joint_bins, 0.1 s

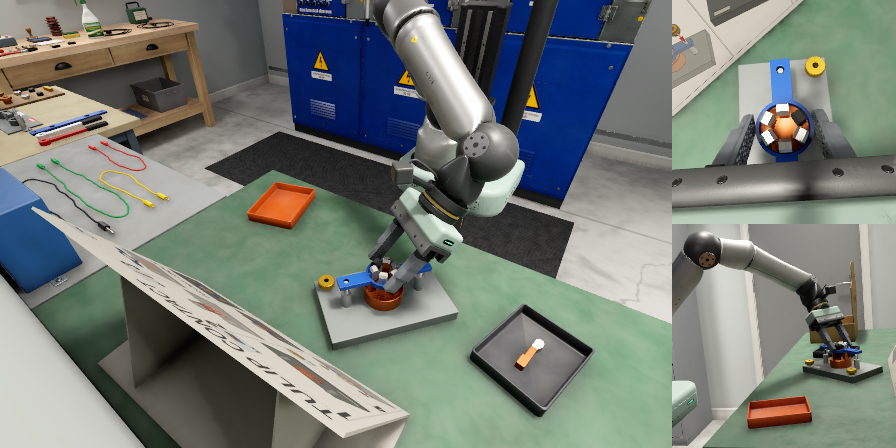R joints 12 43 55 93 -77 71 -73, 636 152 87, 46 -37 -81, -62 -78 0, 59. Torso joints 442. Camera 993 332 486, -63 -48 -62, -59 80 -2

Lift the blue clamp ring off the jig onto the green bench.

134 121 131 131 133 128 124 114 128
